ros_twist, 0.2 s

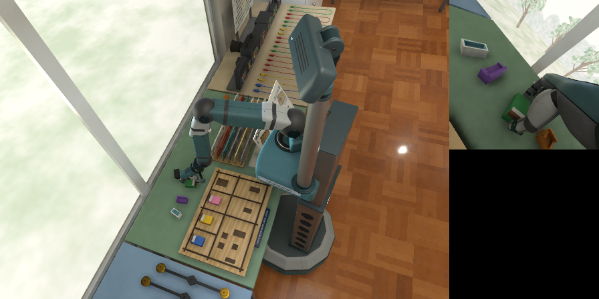R 517 234 808, 0 1 -100, 91 41 0, 38, tips 15 10 125, 15 82 126, 6 44 68. Base. Camera -177 719 2203, 37 -44 -82, -86 -49 -12

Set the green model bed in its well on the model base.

twist: {linear: {x: 0.001, y: -0.001, z: -0.006}, angular: {x: 0.14, y: 0.09, z: -0.27}}
gripper: {position: 0.023}
thumb: {thumb_x: 0.000, thumb_y: 0.000, thumb_z: 0.000}
index: {index_x: 0.000, index_y: 0.000, index_z: 0.000}
middle: {middle_x: 0.000, middle_y: 0.000, middle_z: 0.000}
cmd_vel: {linear: {x: 0.000, y: 0.000}, angular: {z: 0.00}}
